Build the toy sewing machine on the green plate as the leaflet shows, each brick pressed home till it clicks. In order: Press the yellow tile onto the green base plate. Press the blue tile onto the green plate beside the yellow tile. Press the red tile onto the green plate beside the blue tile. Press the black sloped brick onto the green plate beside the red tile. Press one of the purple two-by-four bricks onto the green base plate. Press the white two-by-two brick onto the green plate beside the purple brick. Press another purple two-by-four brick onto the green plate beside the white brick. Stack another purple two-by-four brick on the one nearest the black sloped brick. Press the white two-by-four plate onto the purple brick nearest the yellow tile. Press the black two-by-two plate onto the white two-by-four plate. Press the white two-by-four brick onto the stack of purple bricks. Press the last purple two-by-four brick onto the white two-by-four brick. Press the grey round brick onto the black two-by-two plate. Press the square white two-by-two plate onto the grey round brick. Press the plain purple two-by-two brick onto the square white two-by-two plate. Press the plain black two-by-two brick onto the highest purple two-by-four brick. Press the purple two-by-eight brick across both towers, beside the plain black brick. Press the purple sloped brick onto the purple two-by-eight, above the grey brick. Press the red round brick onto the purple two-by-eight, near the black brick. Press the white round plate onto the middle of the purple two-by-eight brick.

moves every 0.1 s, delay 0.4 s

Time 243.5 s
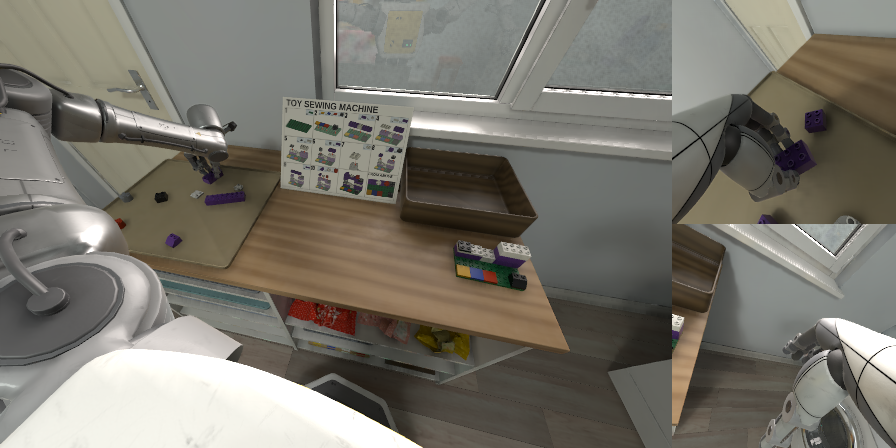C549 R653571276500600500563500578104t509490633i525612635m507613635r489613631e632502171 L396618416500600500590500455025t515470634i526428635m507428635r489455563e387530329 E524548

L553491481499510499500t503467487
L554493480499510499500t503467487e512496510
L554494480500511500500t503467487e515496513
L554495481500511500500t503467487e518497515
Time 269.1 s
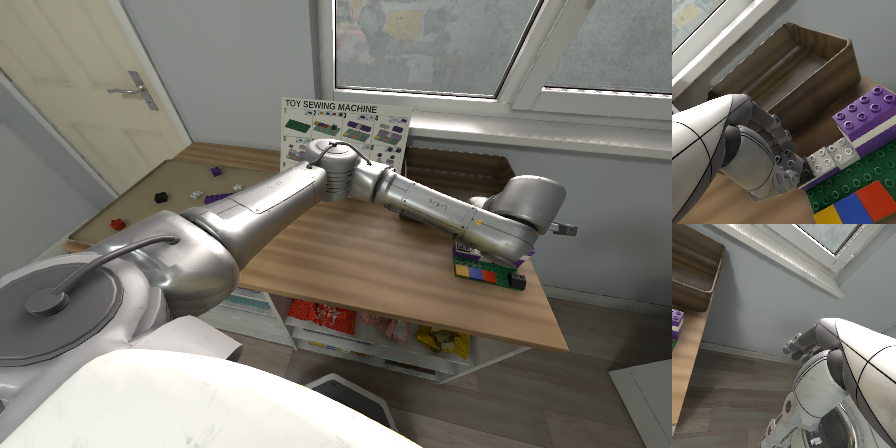C549 R652572276500600500563500578104t509490633i525612635m507613635r489613631e631502171 L592614341499600500473500404022t515470634i526433635m507430635r489453560e499566345 E524548

Lt499476492
Lt499476492
Lt499476493
Lt499476493
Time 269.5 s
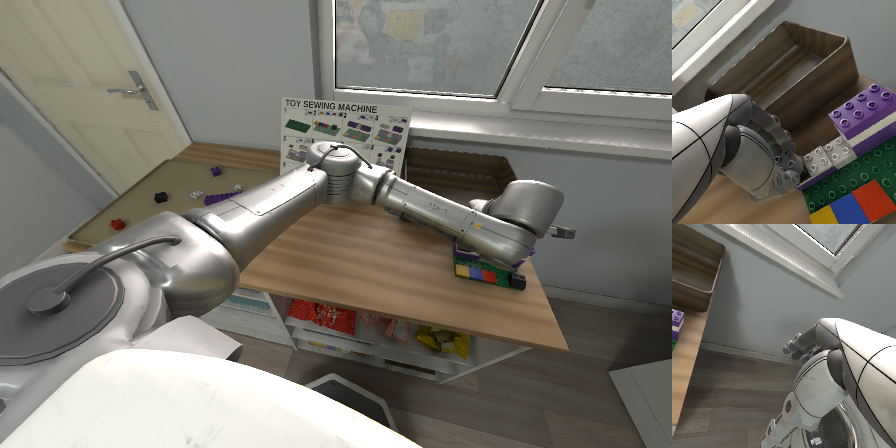C549 R652572276500600500563500578104t509490633i525612635m507613635r489613631e631502171 L592615341500600500473500404023t515471634i526433635m507430634r489453560e500567345 E524548

L498499500t499476493
L497499500t499476492
Lt499476492
L498499500t499476492
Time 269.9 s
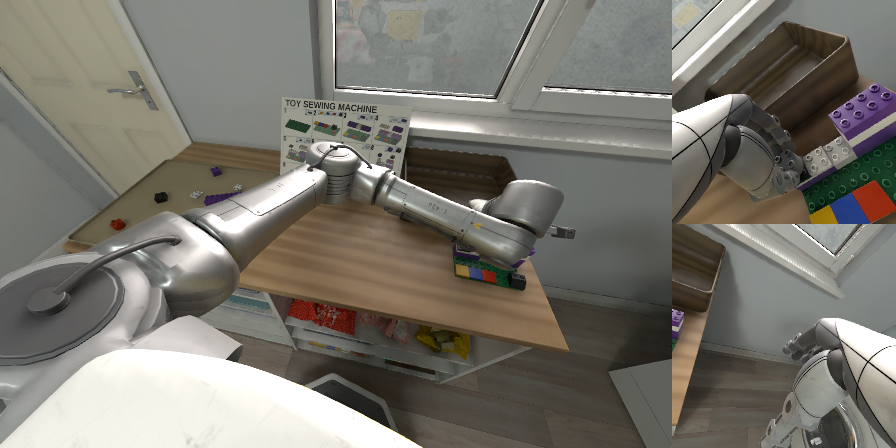C549 R652572276500600500563500578104t509490633i525612635m507613635r489613631e631502171 L592615341500600500473500404023t515471634i526433635m507430635r489453560e500567345 E524548

Lt499476492
Lt499476492
L499500499t499476492
L498502499500499500500t499476492
L498503499500498500500t499476492
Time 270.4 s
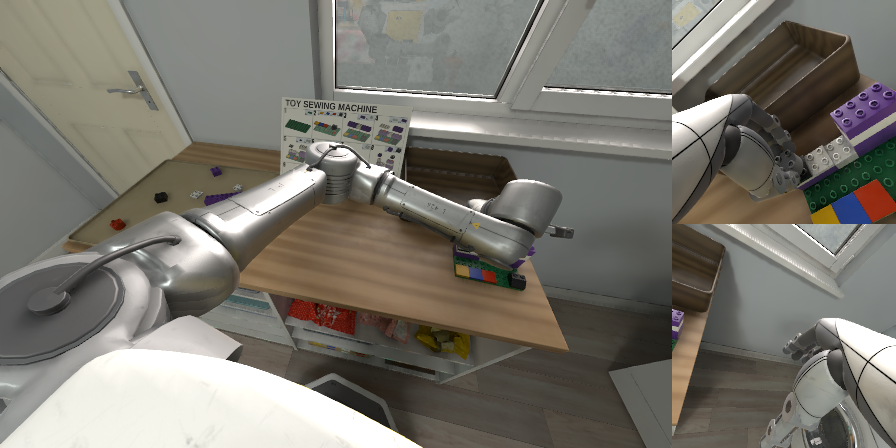C549 R652572276500600500563500578104t509490633i525612635m507613635r489613631e631502171 L592615341500600500473500404023t515471634i526433635m507430635r489453560e499567345 E524548

L498503500t499476492
L499503500t499476492
L499505499t499476492i498512496
L499506499t499476492
L499508499t498476492
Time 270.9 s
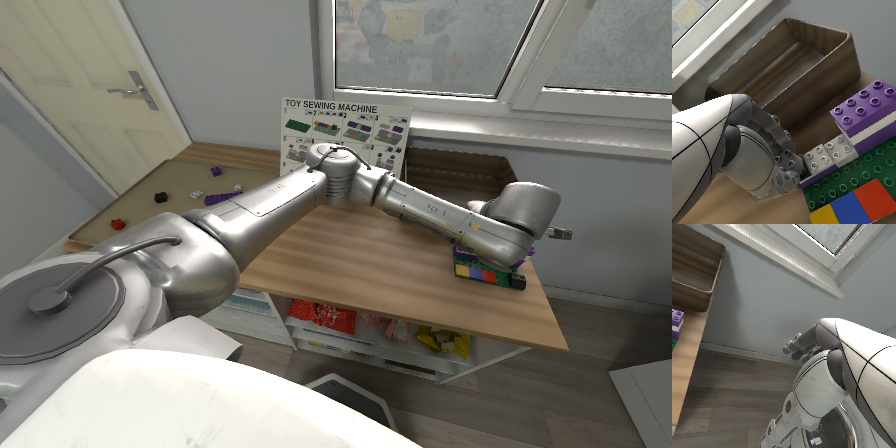C549 R652572276500600500563500578104t509490633i525612635m507613635r489613631e631502171 L591616341500600500475500403023t515471634i526433635m507430635r489453560e499568345 E524548

L499511499t499473491i498514496m499512495e500503499
L499512499t500469489i497515495m499514494
L498514499t500466487i497516494m499515494
Lt504466487i497517494
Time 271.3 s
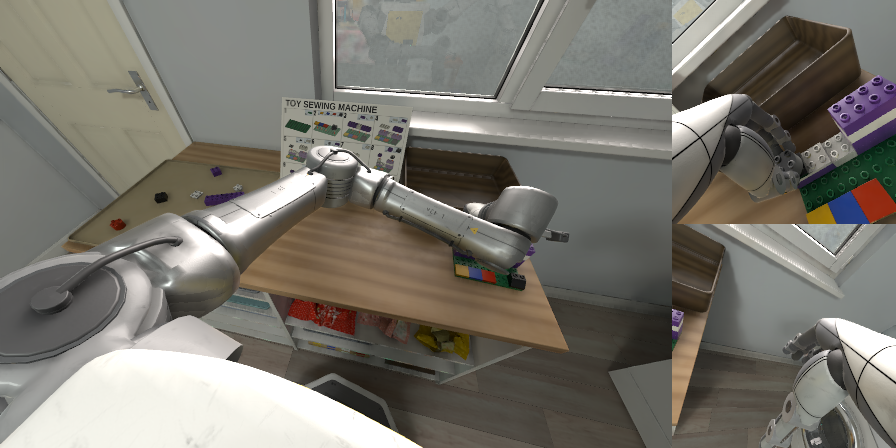C549 R652572276500600500563500578104t509490633i525612635m507613635r489613631e631502171 L592618341500600500475501403023t515471634i526433635m507430635r489453560e499569344 E524548

L498514500t504466487
Lt504466487
Lt504466487
L499511499t504466487
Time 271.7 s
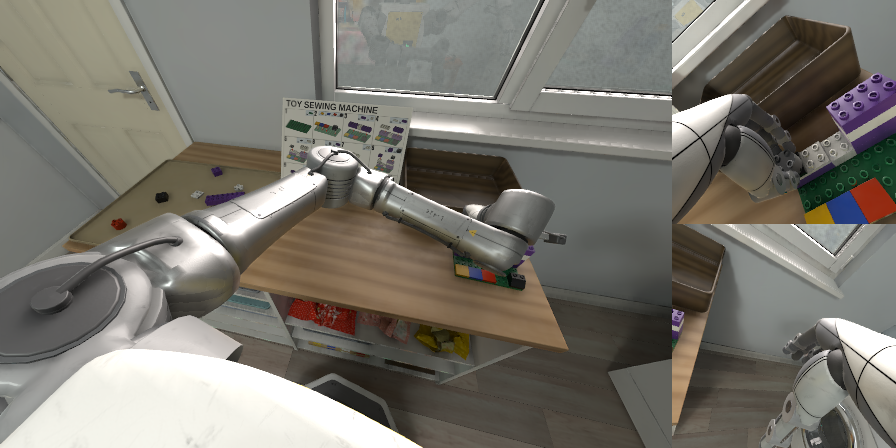C548 R652572276500600500563500578104t509490633i525612635m507613635r489613631e632502172 L592619342501600501475501403022t515470634i526433635m506430634r489453560e500569345 E524548

L499504499t504466487
L498500499t502479494i498510497m500509497
L498499499t500496499i500502499m500502499
L498499499t500501500i500499500m500500499
L498499499
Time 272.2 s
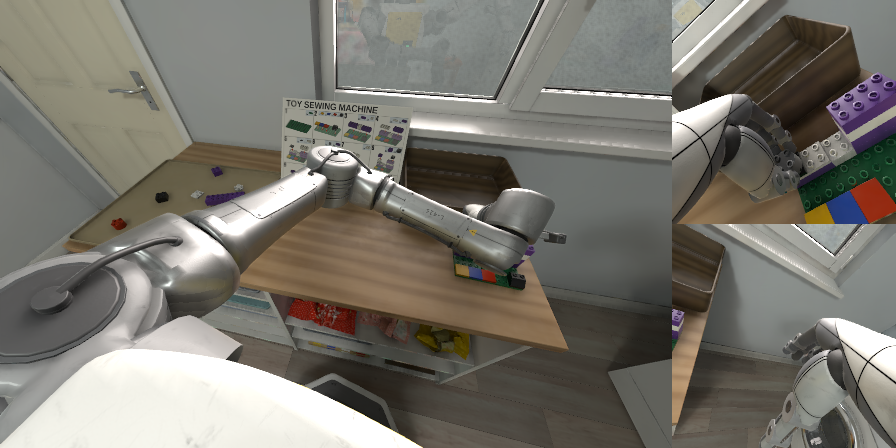C548 R653572276500600500563500578104t509490633i525612635m507613635r489613631e633502172 L592619342501600501475501403022t515471634i527434635m506431634r489453560e500569345 E524548

L498497499m500499500
L499491499t500500499i500499500
L499484500t500503499i500496499m500496500
L499476500t499507500i500488500m500491501r500502504
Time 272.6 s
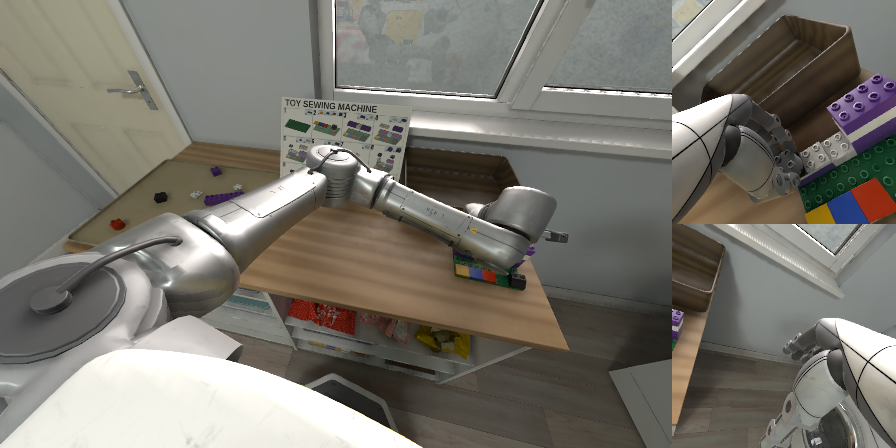C549 R652572276500600500563500578104t509490633i525612635m507613635r489613631e631502171 L591618341500600500475500403026t515473634i527432635m506429634r489453560e499569344 E524548

L498473499i499489500m501491501r500503507e502484502
L498477499t500503501m501495501r500503508
L499483500i499499500m501500500r500501507
L499492500t500499500m500501500
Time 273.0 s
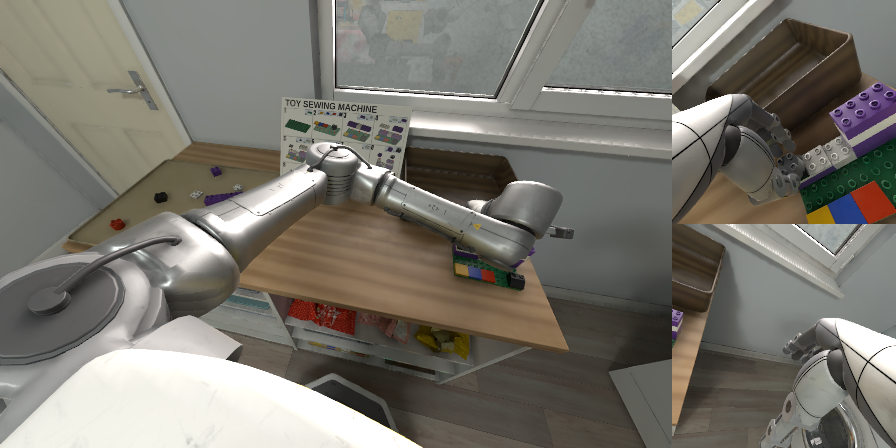C549 R652572276500600500563500578104t509490633i525612635m507613635r489613631e631502171 L591614341500600500475500403030t514475633i527429635m506426634r489453560e499568345 E524548

Lt500499500r500500503
hold
hold
Li500499500
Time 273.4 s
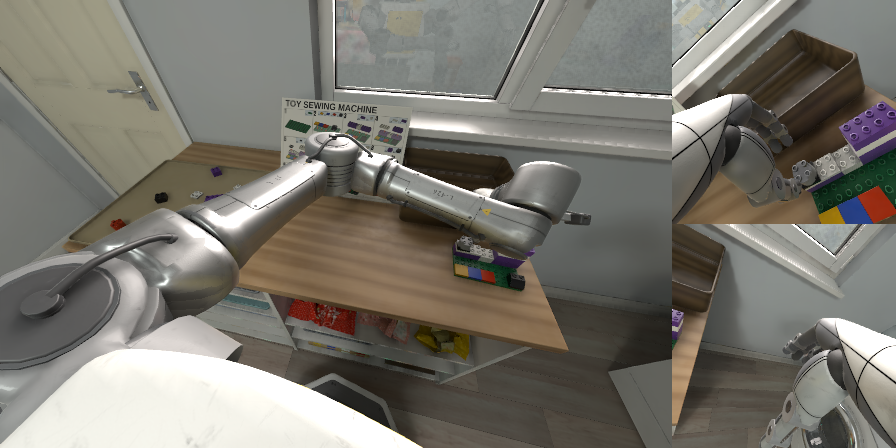C549 R652572276500600500563500578104t509490633i525612635m507613635r489613631e631502171 L591606341500600500475500403043t514479634i526420635m507420635r489456569e500563345 E524548

Lt499505501i499492502m499508496
Lt497516502i495481502m499523482
Lt496526500i495473500m500531460
Lt496525498i494476497m500521458
Lt498516497i495486497m501508468
Li496495498m501502487
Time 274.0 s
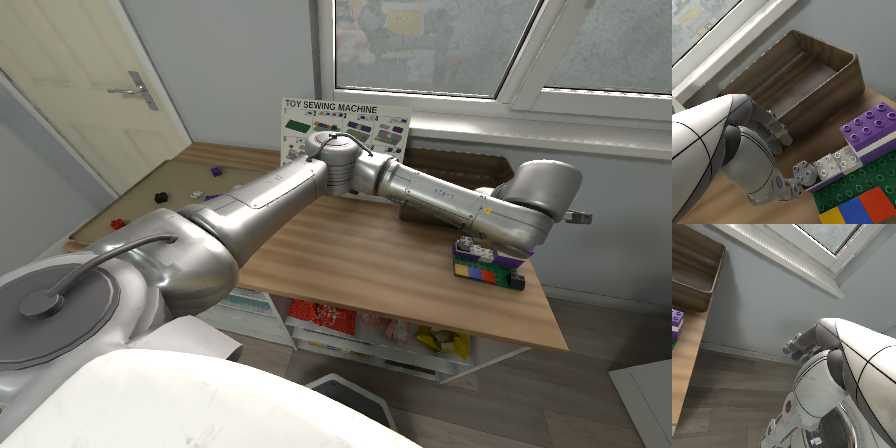C549 R652572276500600500563500578104t509490633i525612635m507613635r489613631e631502171 L591606341500600500475500403044t513481635i525415637m506425632r489456571e500562345 E524548

Lm501501493
Lt500501500
Lm500500497
hold
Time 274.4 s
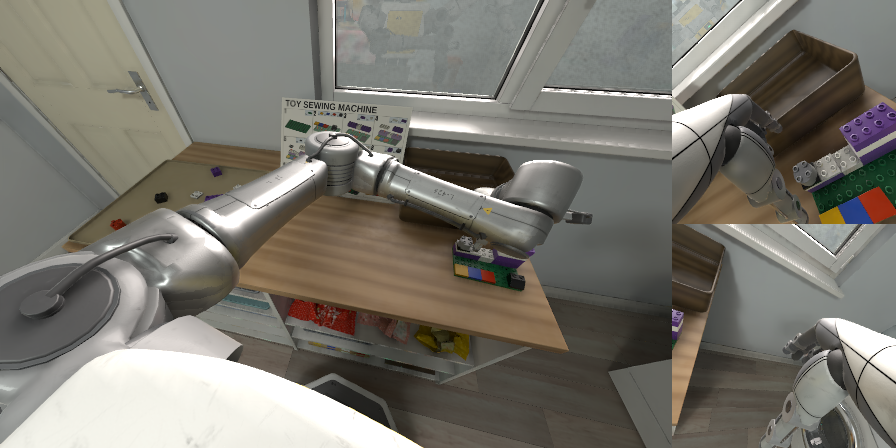C549 R652572276500600500563500578104t509490633i525612635m507613635r489613631e631502171 L591606341500600500475500403072t509509633i518388635m506452585r489456571e500562345 E524548

hold
hold
hold
L490498502t501496500i500507501
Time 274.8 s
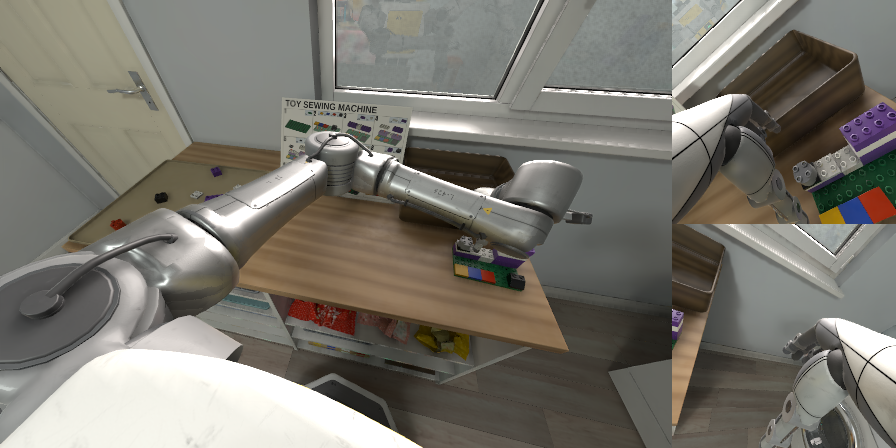C549 R652572276500600500563500578104t509490633i525612635m507613635r489613631e631502171 L591606341500600500475500403073t509510633i516388634m507453580r489456571e500562345 E524548

L479497506t501493501i500510501
L465498512t502491501i500512501
L455499516500501500500t502490500i500510500e458502518
L448500517t502489500i500510497e449501519
L445501517t502490497i500511493e448501516
L444501517499501500500t502491494i500510491e444501513
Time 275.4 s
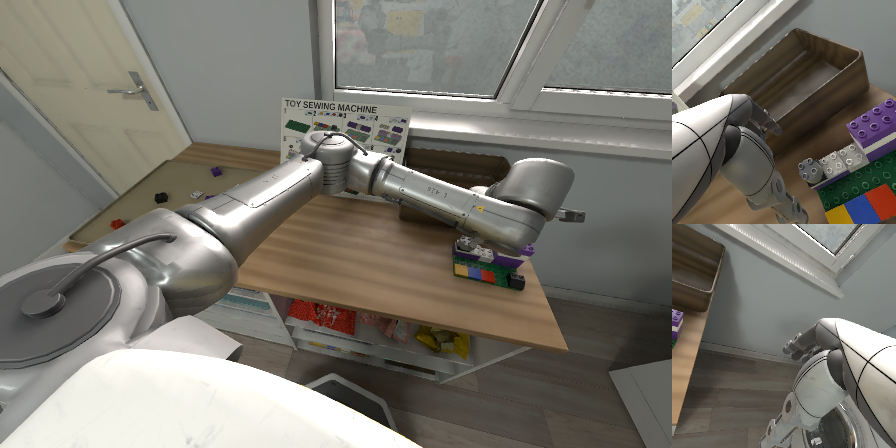C549 R652572276500600500563500578104t509490633i525612635m507613635r489613631e631502171 L587606342500600501475500403066t509506634i516395635m507453580r489456571e496563347 E524548

L444501517t502491491i500510491
L444501517500501501500t503491491i500504495
L444501517500501501500t501496495i500504498
L444501517t501498497e440495499
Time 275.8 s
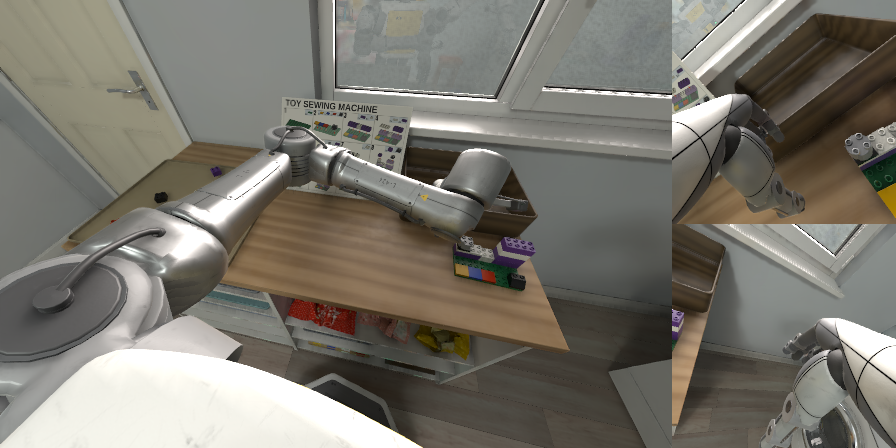C549 R652572276500600500563500578104t509490633i525612635m507613635r489613631e631502171 L568606349501600501474501403045t512493633i517409632m507453580r489456571e476563355 E524548

L444502517500501501500t500499499e439493495
L444502517t500498499e439491491
L444501516t500497500
L444501516499501500500t500499501i500502499
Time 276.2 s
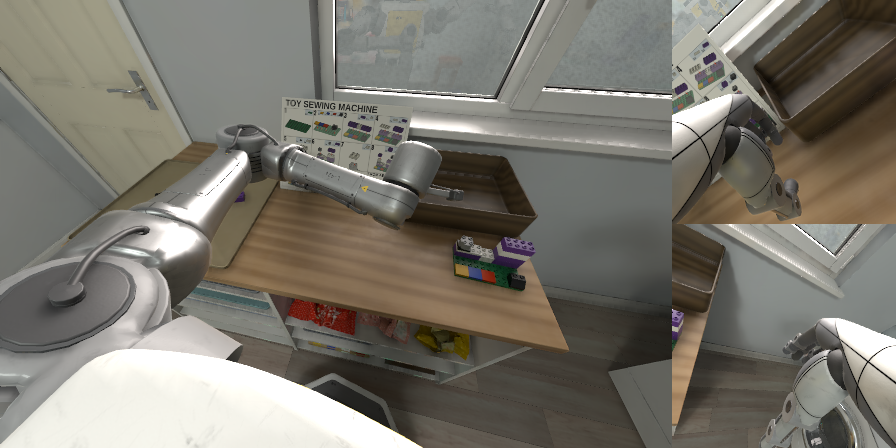C549 R652572276500600500563500578104t509490633i525612635m507613635r489613631e632502171 L545606356501600500472501404030t514482623i517418624m507453580r489456571e451564357 E524548

L445501516t500495500i501507498m500500498r500500498
L444502516500501500500t500499500i500500499m500499500r500501500
L444501516t500498499i500502500m500500499r500500499e446481470
L444501516t500501500i499496501m500500501r500500501e449476467
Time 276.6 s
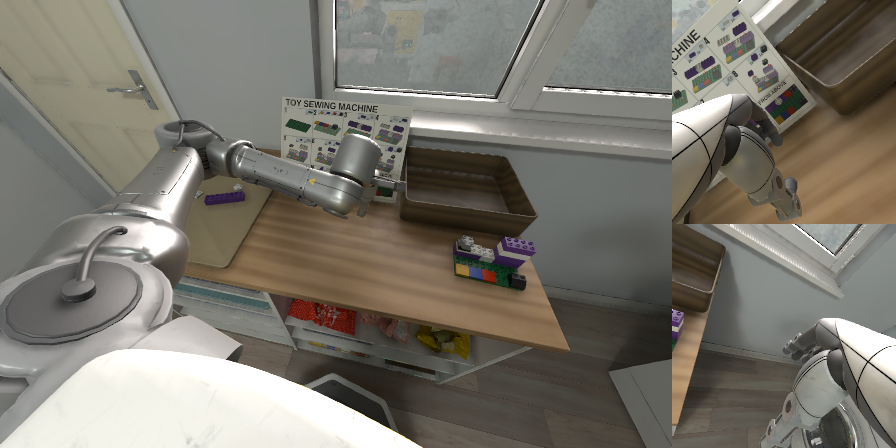C549 R652571276500600500563500578104t509490633i525612635m507613635r489613631e632502171 L522607364500600501471501404027t515480622i517420624m507453580r489456571e425560354 E524548

L444500515500501500500e454475464
L444501514e457474462
Re501500502 L444500515500501500500i500499500e464471462
L444501514
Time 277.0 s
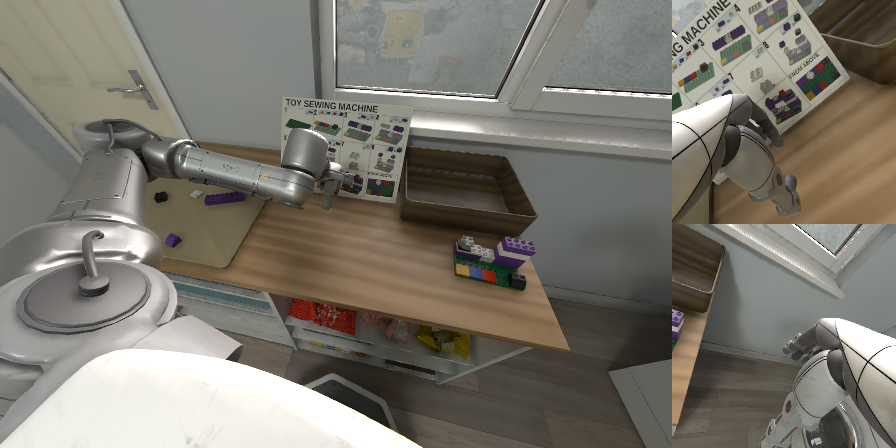C549 R653572276500600500563500578104t509490633i525612635m507613635r489613631e632502171 L499608371500600500470500405024t515478622i517423623m507453579r489457571e401555342 E524548

L444499515500501500500
L444501514
L444500514
L444500513
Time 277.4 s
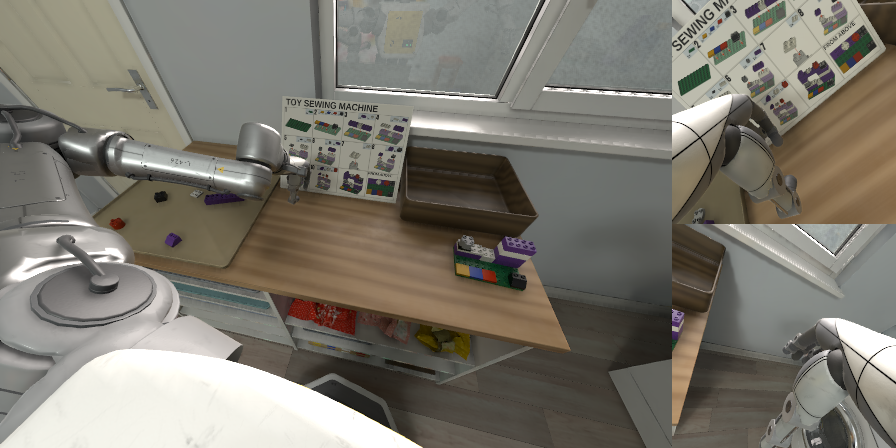C549 R653571276500600500563500578104t509490633i525612635m507613635r489613631e632502171 L476608377500600500468500405026t515479622i517420623m507453580r489457571e382543327 E524548

L444499512500501500500
L444499512
L444499513
L444500513500501500500
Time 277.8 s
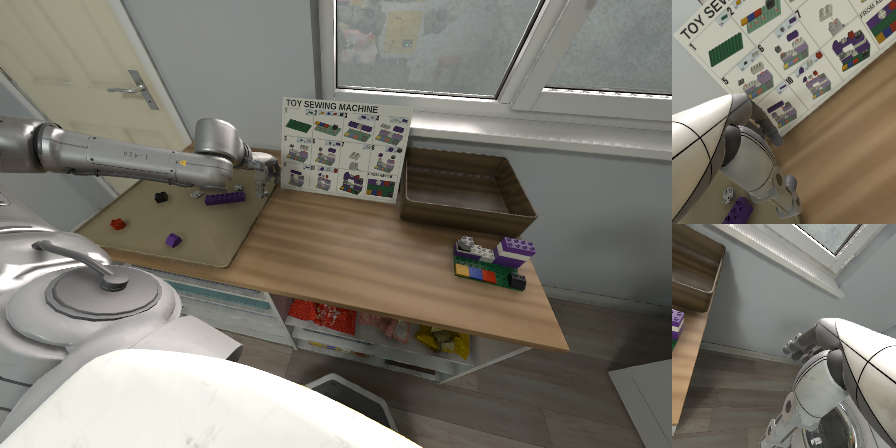C549 R653572276500600500563500578104t509490633i525612635m507613635r489613631e632502171 L452609384501600500467500406026t515479622i517420623m507453580r489457571e373531311 E524548

L445500512
L445499512
L444498512501501501500
L444499512
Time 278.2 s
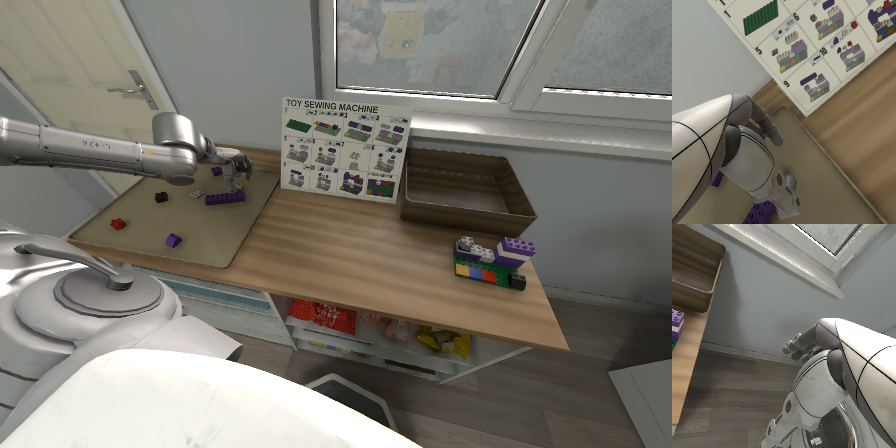C549 R653571276500600500563500578104t509490633i525612635m507613635r489613631e632502171 L429609389501600500466500406026t515479622i517420623m507453580r489457571e370522301 E524548

L445499512
L451500511
L458501509
L466502506
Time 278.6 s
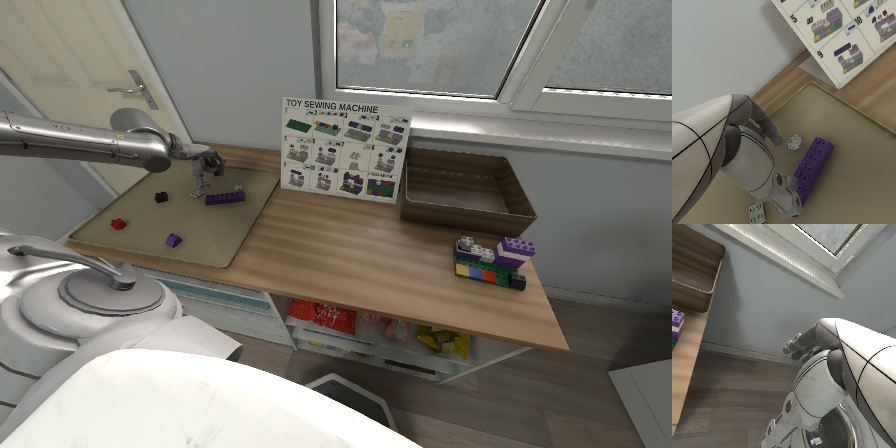C549 R653571276500600500563500578104t509490633i525612635m507613635r489613631e632502171 L405609395501600500464500407026t515479622i517420623m507453580r489457571e370518298 E524548

L473503505
L482505503
L490505501
L495503499
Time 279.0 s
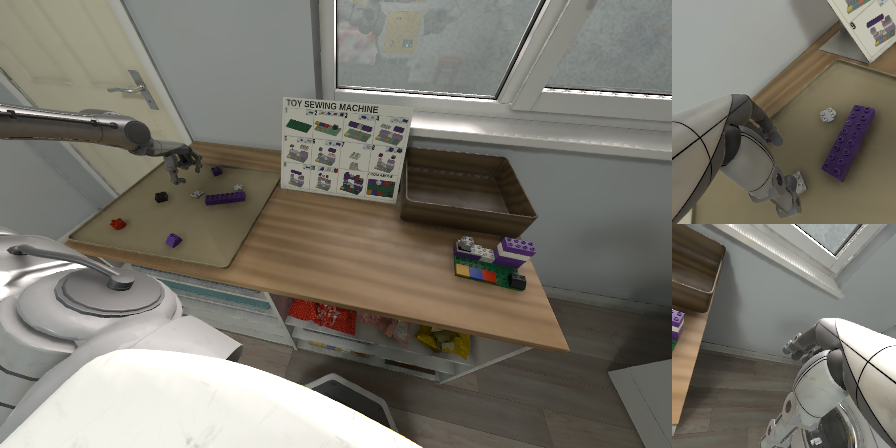C549 R653571276500600500563500578104t509490633i525612635m507613635r489613631e632502171 L385610400501600500464501407026t515479622i517420623m507453580r489457571e370520299 E524548

hold
hold
hold
hold
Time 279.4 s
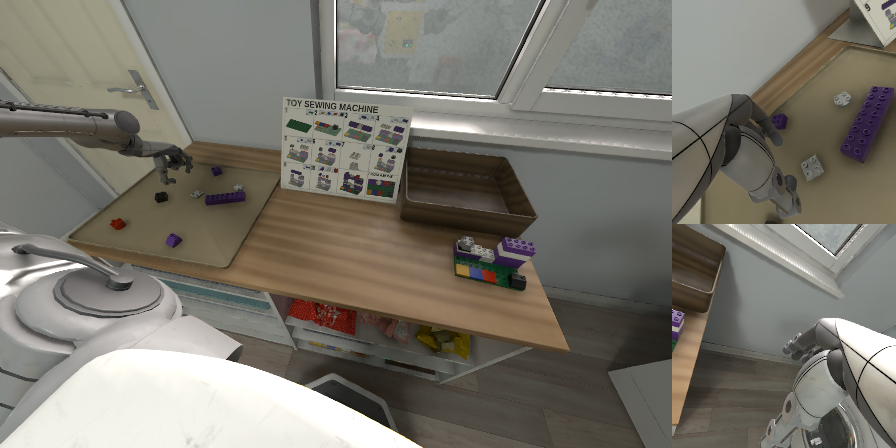C549 R653571276500600500563500578104t509490633i525612635m507613635r489613631e632502171 L376612402501600500464500407026t515479622i517420623m507453580r489457571e370522301 E524548

hold
L502499499
hold
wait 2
L502505500
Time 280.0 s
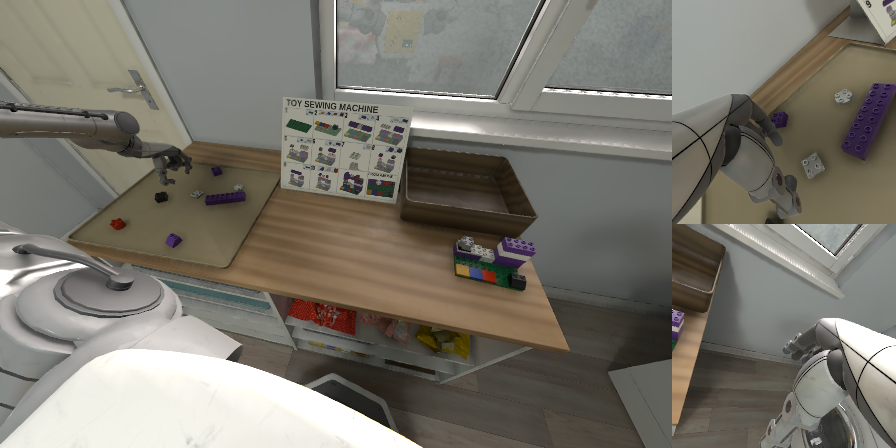C549 R653571276500600500563500578104t509490633i525612635m507613635r489613631e632502171 L376612402500600500464500407026t515479622i517420623m507453580r489457571e370522301 E524548

L505513501
L508523503
L509530503
L506531502
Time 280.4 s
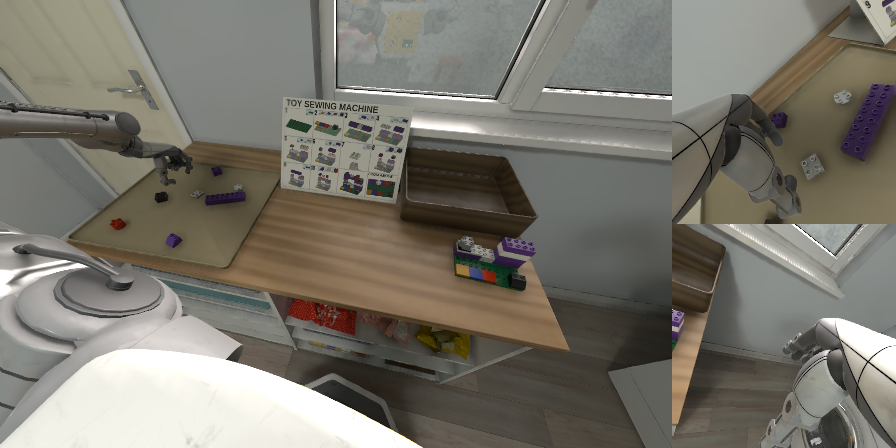C549 R653571276500600500563500578104t509490633i525612635m507613635r489613631e632502171 L376612402500600500464500407026t515479622i517420623m507453580r489457571e370522301 E524548

L503527500
L501519499
L500512499
L500506499
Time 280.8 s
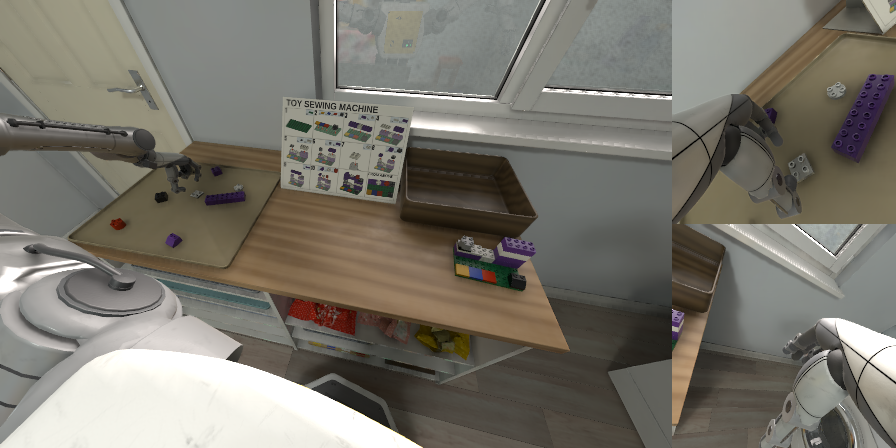C549 R653571276500600500563500578104t509490633i525612635m507613635r489613631e632502171 L380623403501600500464500407026t515479622i517420623m507453580r489457571e371527305 E524548

L500501499
hold
Lt500498500i500502500
Lt501495500i501505500
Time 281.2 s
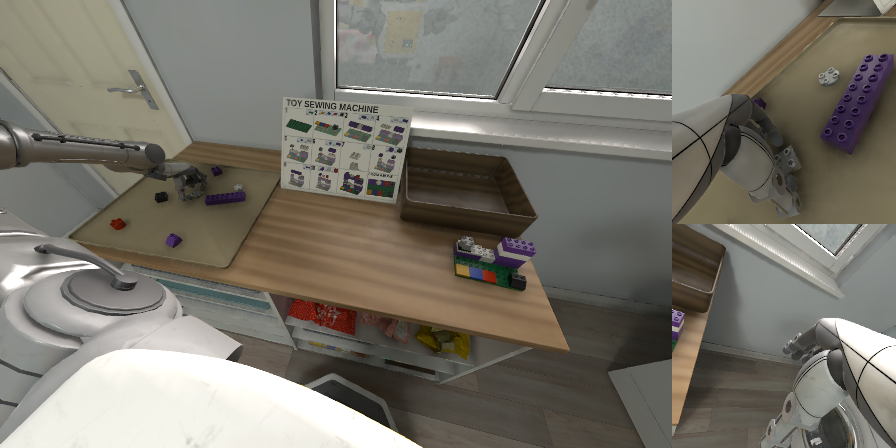C549 R653571276500600500563500578104t509490633i525612635m507613635r489613631e632502171 L380631403501600500464500407026t515479622i517420623m507453580r489457571e371531308 E524548

hold
Lt501495500i501505500
Lt501495500i500505500
Lt501495500
Lt501495500i500505500
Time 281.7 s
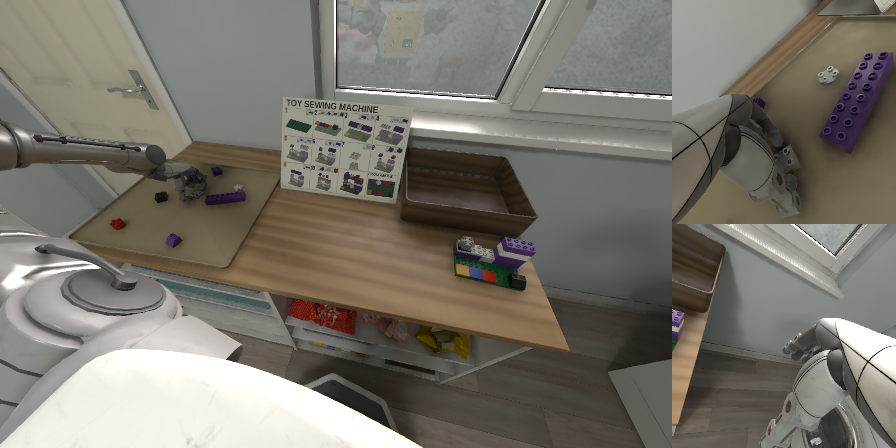C549 R653571276500600500563500578104t509490633i525612635m507613635r489613631e632502171 L380631403500600500464500407023t515477622i517422623m507453580r489457571e371532308 E524548

Lt500499500i500501500
Lt500497499i500503499m500500499r500500499
Lt500495498i501504498m500500497r500500497
Lt501494498i501506498m500500496
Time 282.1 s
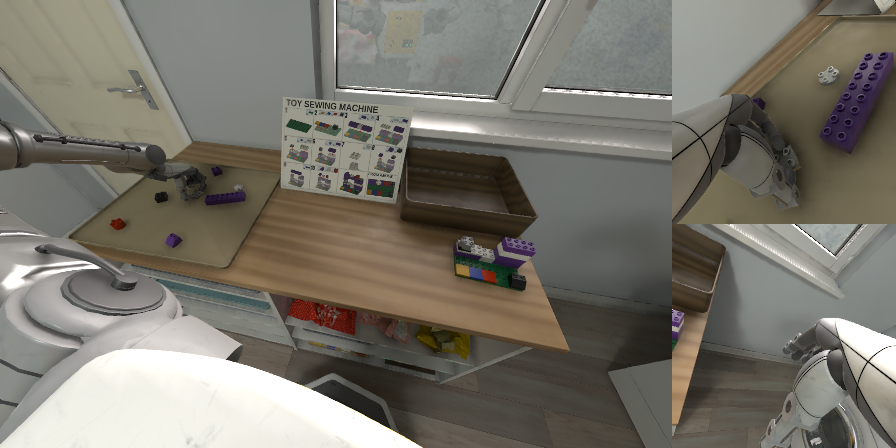C549 R653571276500600500563500578104t509490633i525612635m507613635r489613631e632502171 L380631403500600500464500407014t516471622i518428623m507453580r489457571e371532308 E524548

Lr500500497
Lm500500497r500500497
Lt501493498i501506498m500500497r500500497
Lt501492498i501507498m500500497r500500497
Lt501491498i501508498m500500497r500499497
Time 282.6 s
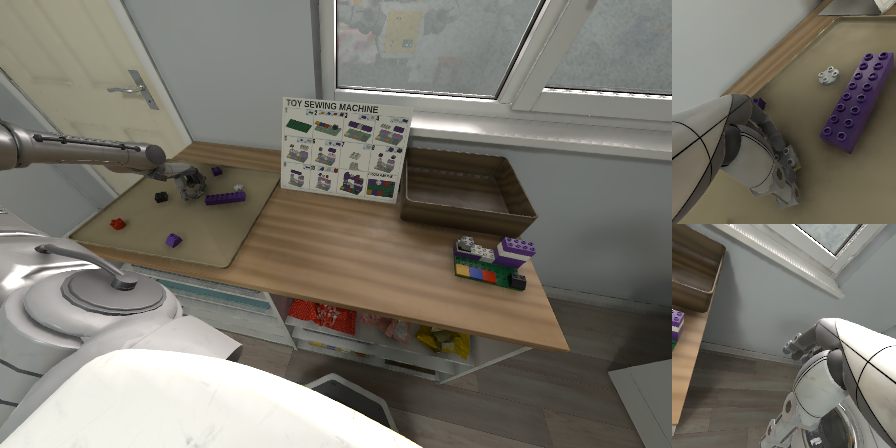C549 R653571276500600500563500578104t509490633i525612635m507613635r489613631e632502171 L380631403500600500464500407013t516470622i518429623m507453577r489456569e371532308 E524548

hold
Lt500491497i501508497m500500497r500499498
hold
Lt501491497m500499497r500499498
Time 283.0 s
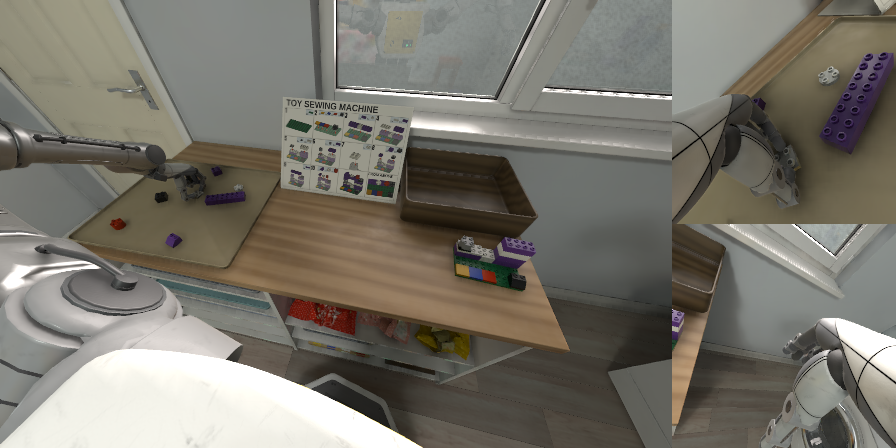C549 R653571276500600500563500578104t509490633i525612635m507613635r489613631e632502171 L380631403500600500464500407013t516470622i518429623m507453573r489456565e371532308 E524548

hold
L500495499
L500486499t501491497m500499499r500499499
L507474497
L518464493
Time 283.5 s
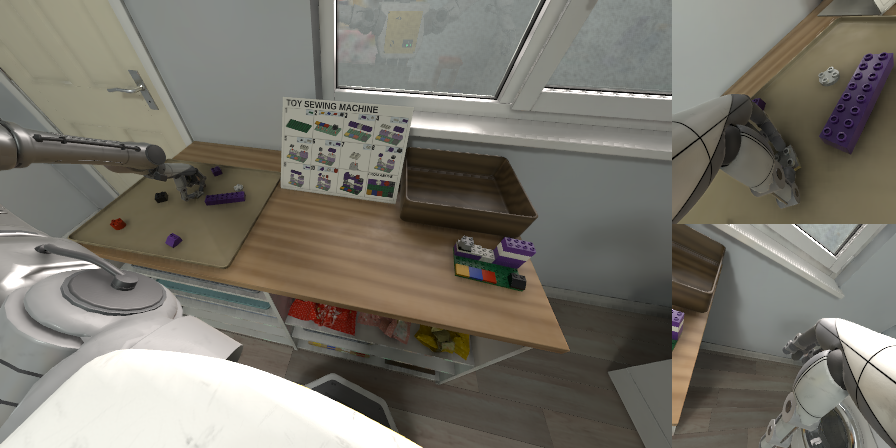C549 R653571276500600500563500578104t509490633i525612635m507613635r489613631e632502171 L380631403500600500464500407013t516470622i518429624m507452569r489455561e371532308 E524548

L531465489
L543474486
L551484484500499500500
L554490483
